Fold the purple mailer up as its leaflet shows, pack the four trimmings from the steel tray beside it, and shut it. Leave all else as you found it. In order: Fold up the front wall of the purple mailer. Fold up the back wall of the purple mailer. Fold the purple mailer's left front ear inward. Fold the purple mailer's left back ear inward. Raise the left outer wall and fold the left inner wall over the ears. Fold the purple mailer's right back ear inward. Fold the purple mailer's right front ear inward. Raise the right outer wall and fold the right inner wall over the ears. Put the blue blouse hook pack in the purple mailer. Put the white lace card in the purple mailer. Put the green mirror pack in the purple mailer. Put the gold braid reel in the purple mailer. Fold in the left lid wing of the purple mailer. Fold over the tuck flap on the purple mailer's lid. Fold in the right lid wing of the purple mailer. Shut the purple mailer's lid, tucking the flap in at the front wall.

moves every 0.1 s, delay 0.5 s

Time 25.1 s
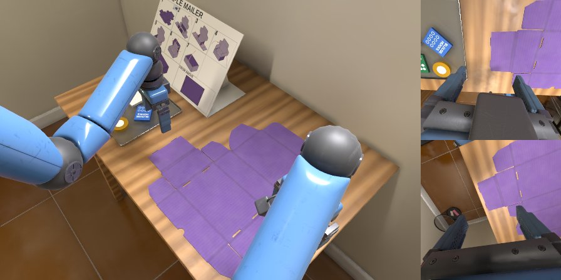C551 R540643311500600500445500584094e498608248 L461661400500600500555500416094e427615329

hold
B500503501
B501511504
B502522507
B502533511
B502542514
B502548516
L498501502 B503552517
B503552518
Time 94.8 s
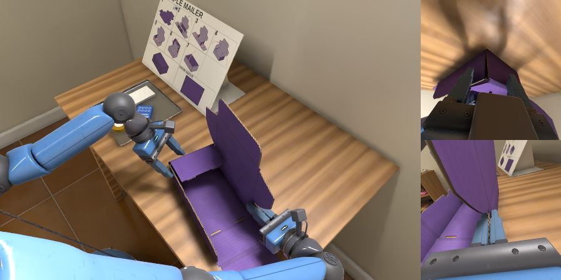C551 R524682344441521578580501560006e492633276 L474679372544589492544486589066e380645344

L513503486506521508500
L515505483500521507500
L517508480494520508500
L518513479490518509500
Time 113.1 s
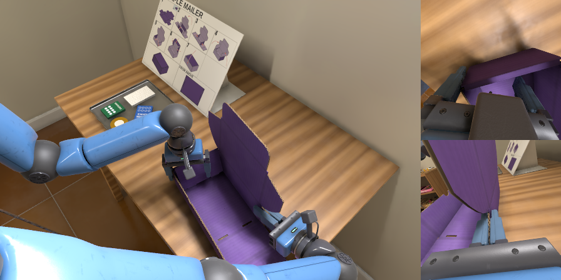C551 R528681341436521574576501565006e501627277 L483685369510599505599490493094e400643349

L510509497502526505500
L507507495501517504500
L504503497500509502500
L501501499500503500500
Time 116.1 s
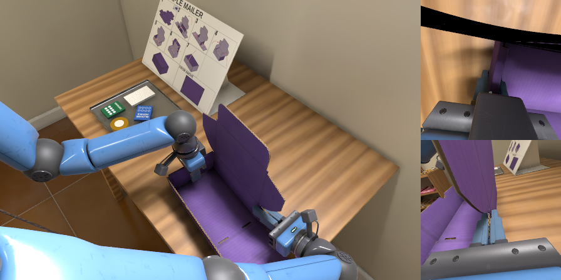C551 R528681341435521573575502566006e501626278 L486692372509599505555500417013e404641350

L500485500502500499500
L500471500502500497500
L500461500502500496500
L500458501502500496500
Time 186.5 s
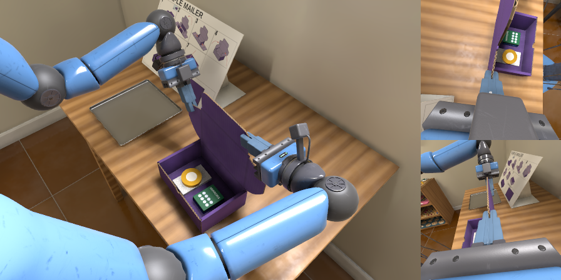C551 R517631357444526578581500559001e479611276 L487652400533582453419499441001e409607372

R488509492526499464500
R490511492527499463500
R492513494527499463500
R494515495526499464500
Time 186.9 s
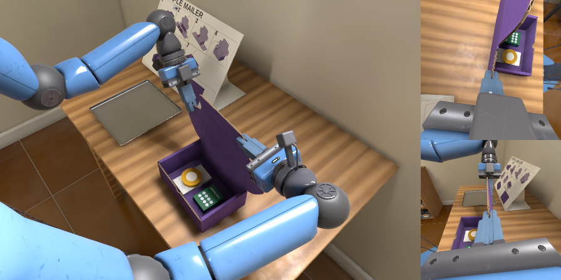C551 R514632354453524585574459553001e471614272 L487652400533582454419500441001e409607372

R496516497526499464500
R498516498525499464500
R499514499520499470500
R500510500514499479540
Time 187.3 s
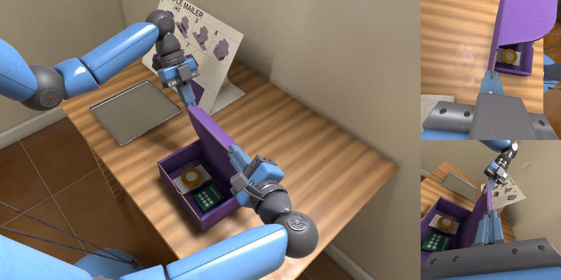C551 R510636352462513592541414529001e460617266 L486652400533582454419499442001e409607372

R500506500508499488540
R500503500502499496540
R499501499499499500540
R499501499499499500540
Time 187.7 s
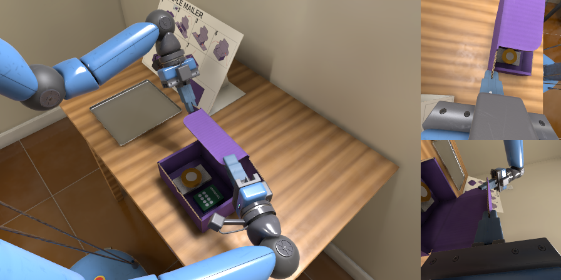C551 R509642351465497594491401494001e460617266 L486652400533582453419499442001e409607372

R500500500499500500537
hold
hold
hold
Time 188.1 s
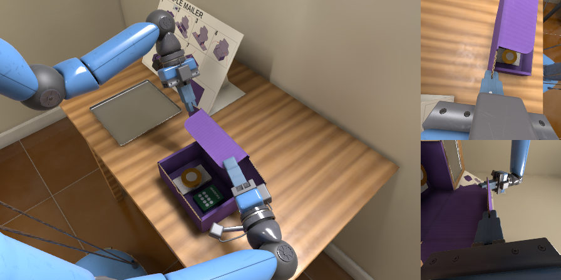C551 R509644351464494593481403486013e462616267 L486652400533582453419499441001e409607372

hold
hold
hold
R501500498500500501500
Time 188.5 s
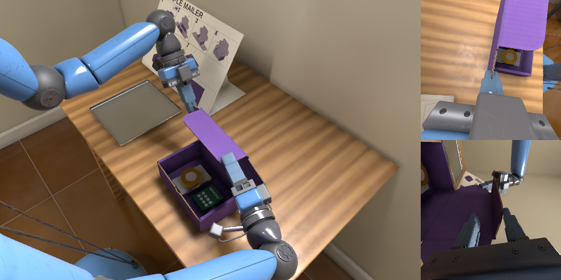C551 R509644351464495593481403487050e462616267 L486652400533582453419499441001e409607372

R503498489496500507500
R507495479492500512490
R510494474491499506500
R512493475492498494500 L500499500
R510494483495497479500
R508495490497495468500
R509496493497493464500
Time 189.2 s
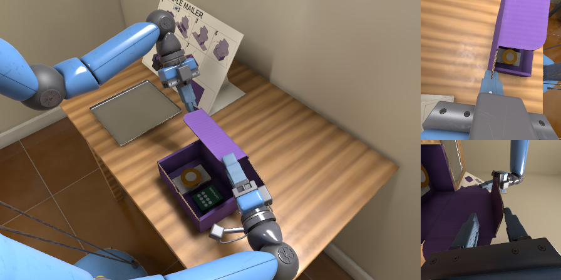C551 R510643347464496593489401491050e461617266 L486652400533582453419499441001e409607372

R510497493497490463500
R510498494496487464500
R509499497495485465500
R509500499495483466500
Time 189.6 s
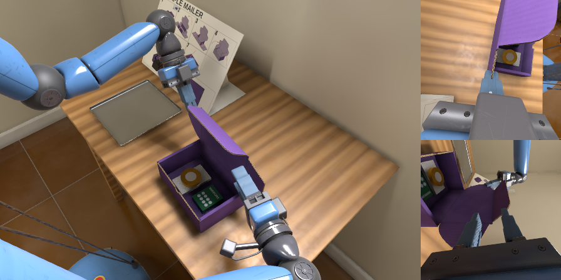C551 R515640338463512592471404501040e461617264 L486652400532582453419498441001e409607372

R510501501494481468500 L500500500
R511503503493479470500
R512504505493476471500
R514505508492474474500
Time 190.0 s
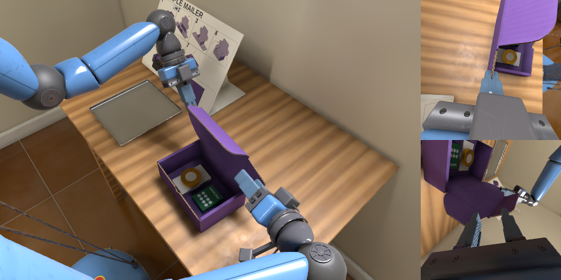C551 R519639335462542582420440494040e465616266 L486652400532582453419499441001e409607372

R515507509492474478500
R509513510493480485500
R502519511496488491500
R495520511498495496500
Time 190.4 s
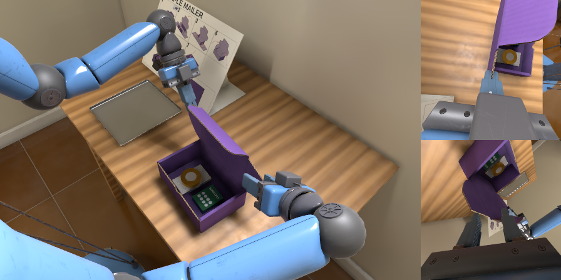C551 R525641336464567565407481468040e472614270 L486652400532582453419499441001e409607373

R492518510
R494511506
R498503502
hold
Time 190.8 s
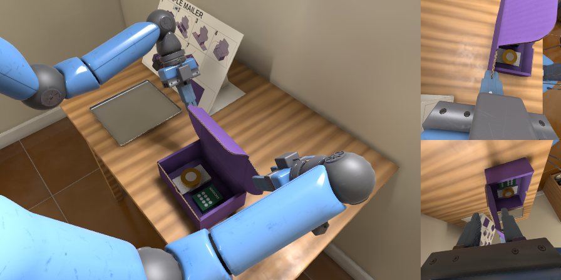C551 R529645340465581547418497443040e479611277 L487652400532582453419498441001e409607373

hold
hold
hold
L500499500
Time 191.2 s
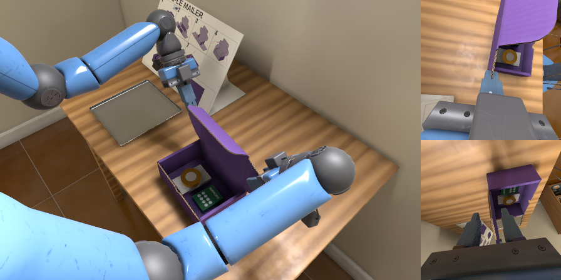C551 R526652344466582545419498441040e477611278 L486652400533582453419499441001e409607373

hold
hold
R500500500500500500460
hold
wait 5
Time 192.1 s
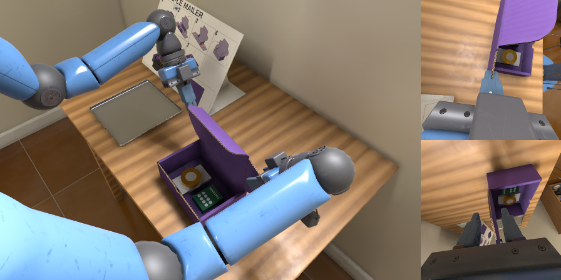C551 R527652344466582546419498442038e478611278 L487652400532582453419498441001e409607373

hold
hold
hold
R497499499500505500500 L498499498500494499500
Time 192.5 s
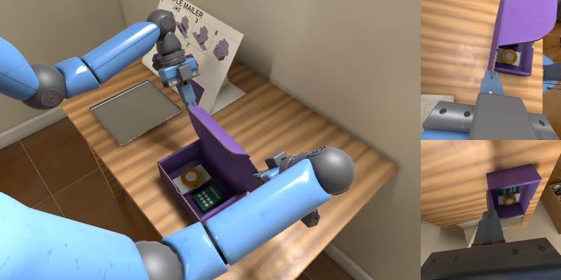C551 R527652344466582546419499442001e478611278 L487652400532582453419498441001e409607373

R494499497501515499500 L495499495500484499500
R488500495501529499500 L491499490501471498500
R482500494502543498500 L489500485501458497500
R479500495503548498500 L489500482501452497500
R480501498503546498500 L492501481501454497500
R483502501503542499500 L495502483501458496500
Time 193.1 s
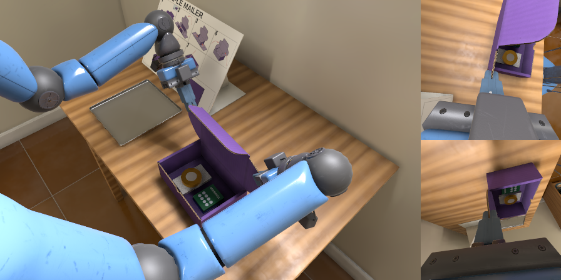C551 R525652343475582551410500456001e473613275 L486652399541582460430499428001e405610369

R486503503504537498500 L499503485501463496500
R488503504505533498500 L501503487501467495500
R489503505505530498500 L500503488500470495500
R489503504506528498500 L499503488500472494500
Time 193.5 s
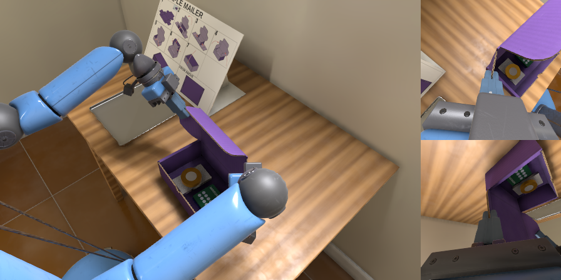C551 R518652341512580558401503517001e447618261 L481652392559580493485502401001e385617348

R490503503507523497500 L499503490501477493500
R491504501507518496500 L498504492502482492500
R492505499508512494500 L497505493503488492500
R492506497508507493500 L495506494505492491500
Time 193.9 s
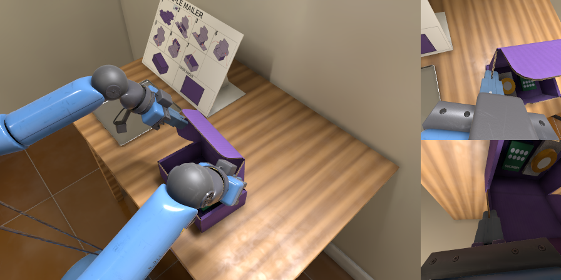C551 R512653343545576548424503565001e440617250 L481653386560575527538502408001e372617341

R492507495508504491500 L493507494506495490500
R492508495509503490500 L492508494507497489500
R492509494509501490500 L492509495507498489500
R493510494508500489500 L493509496508499490500
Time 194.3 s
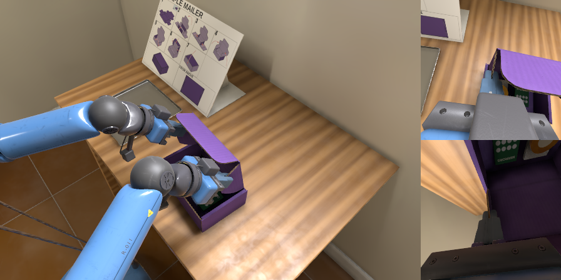C551 R508654344563567541446499584001e442616245 L480654382559567546563499422001e367617341

R494511494508500489500 L493510497509500490500
R494511495508500489500 L493511497509500489500
R495510495508500490500 L494510497508500490500
R496509496507500491500 L495508497507500491500
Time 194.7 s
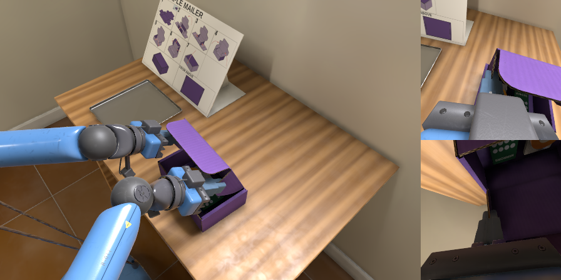C551 R504658341574548546449496586001e443615238 L477658379567548556566495425001e359616342

R497507497505500494500 L497506498505500494500
R498505498503500496500 L499504499503500496500
hold
hold
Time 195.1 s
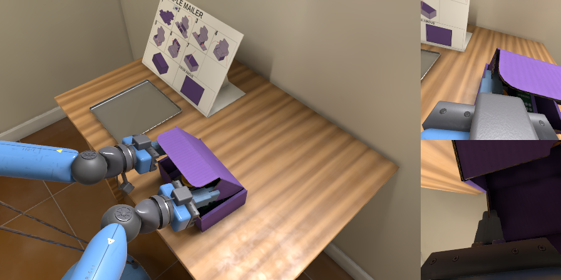C551 R501663339580529552447495585001e445614236 L474663377575529560564495423001e356615344

L500500500500499500526
hold
hold
hold
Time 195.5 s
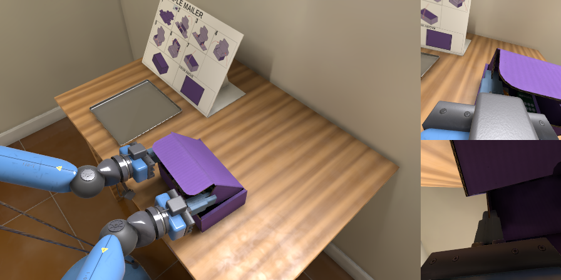C551 R501664339582522553447495585001e446614237 L473664377576523561563494423001e357615344

hold
hold
hold
hold
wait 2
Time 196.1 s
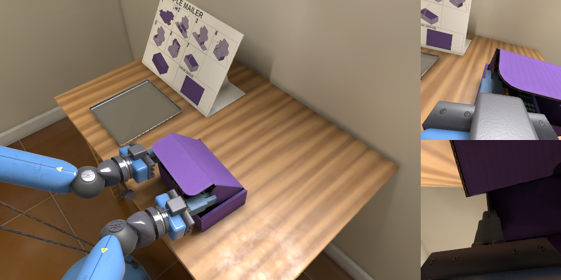C551 R501664339582522553447495585001e446614237 L473664377576523561564494423001e357615345

hold
L495498496
L487495489
L479494488498498500500
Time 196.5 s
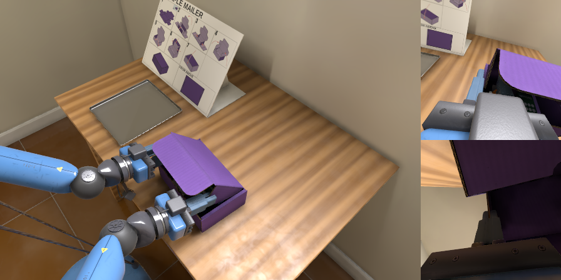C551 R501664339582523553447495585001e446614237 L473664377576523561564494423027e357615345

L474494493495495499500
L472493502489490497500
L473491509482483495500
L479486509477480493500
L486478504474479491500
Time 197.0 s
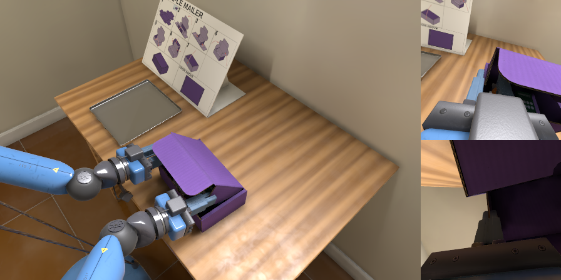C551 R501664339582523553447495585001e446614237 L468663373575523562565493424027e353614347

L493471499474480490500
L499467496474481489500
L503472495473481490500
L506483494471481493500
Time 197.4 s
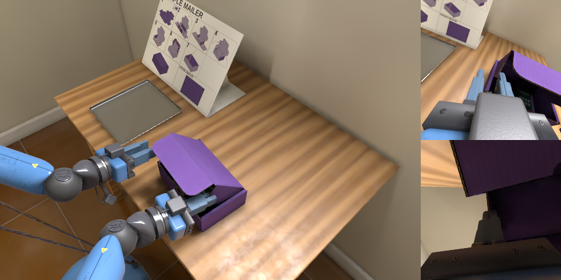C551 R501664339582523553447495585001e446614237 L457659375564533569577475441027e346611351

L513492491470481496500
L522497488469482499500
L533500483468486502500
L543501479468490504528
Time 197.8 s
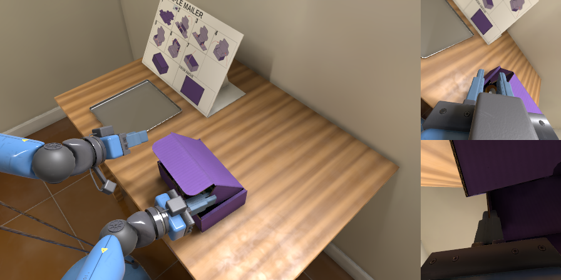C551 R501664339582523553447495585001e446614237 L455645374548556567582444488027e348612349

L543501481473493506500
R500500500501500500527 L535503487480497506500
L523509494489499503500
R500500500 L511515500496499501500
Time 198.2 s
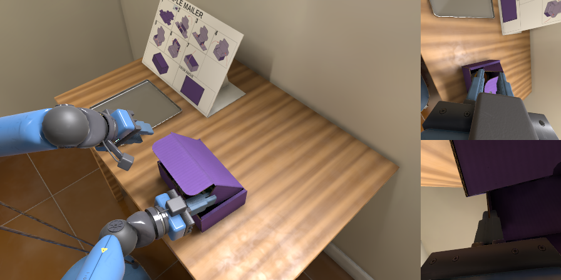C551 R500664339582523553447495585001e446614237 L464644368534583544577448537027e367617344

L503513502499500500500
L500506501
R494498497
R486495491500500500471
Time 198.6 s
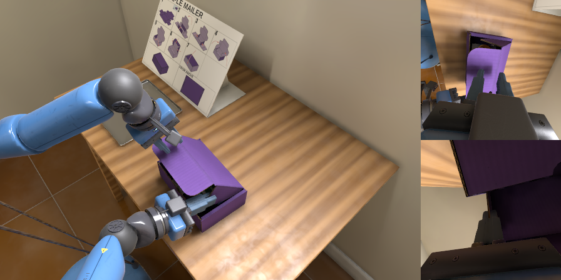C551 R501664339582522553447494585001e446614237 L479645363526595520577468555040e390617344

R484495484499500502500
R487496479497500505500
R495499476493502512500
R503502475488504520500
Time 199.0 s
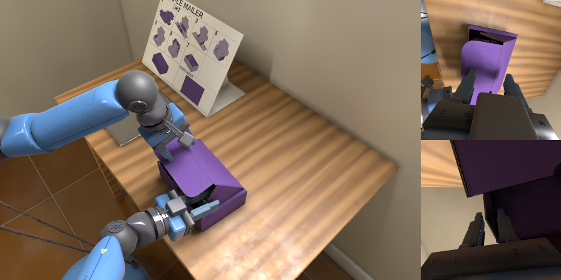C551 R500664338582522553447494585028e446614236 L481649363525595518577469556055e390617345

R506503479487505525500
R504503487488504527500
R502503493489502528500
R502504498492499528500
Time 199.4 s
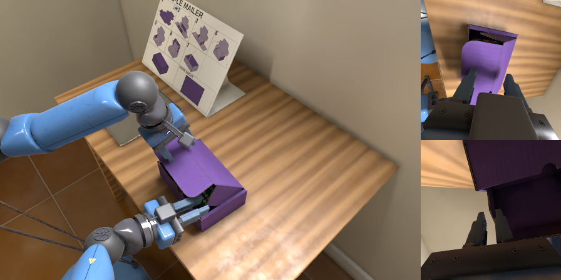C551 R494663331580530551448494585006e449611227 L481649363525595518577469556055e390617345

R502504502494496528500
R503505505497494529500
R506507508500490531500
R509508512504486531500
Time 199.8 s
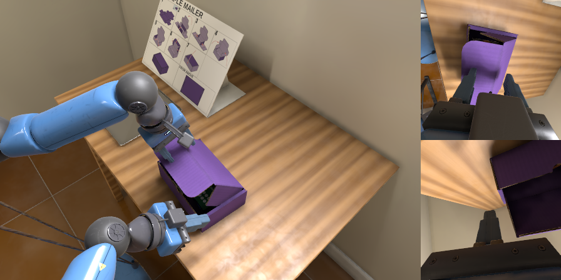C551 R496664323565566538456492590000e437610226 L481649363525595518577469556055e390617345

R511508516508484531500
R511508518511483529500
R509508518512484524500
R505509515510489517500
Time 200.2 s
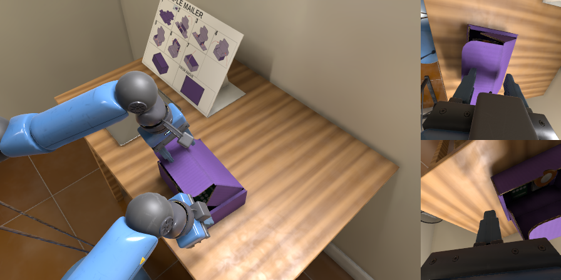C551 R498666324527590535456479587000e432615244 L480649363525595518577469556055e390617345

R500513511506495508500
R496516507
R495514504
R497510502
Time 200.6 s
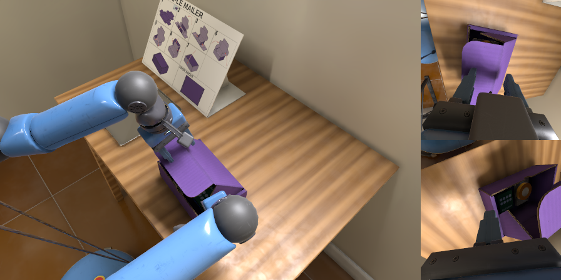C551 R503670331476585547453447571000e451618263 L480649363525595518577469556055e390617345

hold
R499506500
hold
hold
